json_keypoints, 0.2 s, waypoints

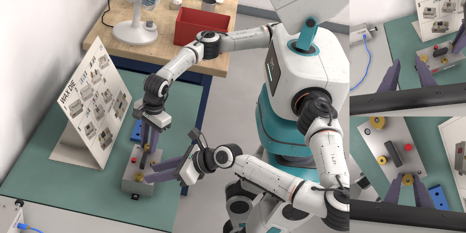R 508 101 76, 0 0 -100, 75 -66 0, 29. L 486 314 174, 72 -26 -65, -34 -94 -1, 40. Base. Camera 513 1241 1150, -5 -77 -63, -99 -3 13
{"right": {"points": [508.2, 100.8, 196.0, 490.0, 116.9, 76.0, 526.5, 84.6, 76.0]}, "left": {"points": [399.8, 345.5, 251.3, 475.8, 286.2, 173.7, 496.3, 342.6, 174.1]}, "base": [0.0, 0.0, 0.000]}

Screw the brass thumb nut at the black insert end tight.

{"right": {"points": [507.5, 100.2, 196.0, 503.7, 109.4, 76.0, 511.2, 90.9, 76.0]}, "left": {"points": [399.5, 345.4, 251.5, 475.5, 286.2, 174.0, 496.1, 342.5, 174.3]}, "base": [0.0, -0.1, 0.000]}
